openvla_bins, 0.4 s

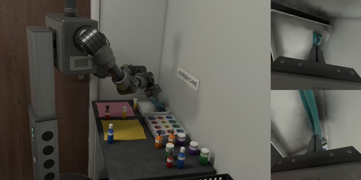R 158 86 1852, 39 82 42, 89 -45 6, 3. L 115 26 2007, 39 82 42, 89 -45 7, 3. Base. Camera 797, 7 -94 -34

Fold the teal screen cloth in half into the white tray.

113 139 128 127 127 131 2 113 138 128 128 127 131 1 128 128 128
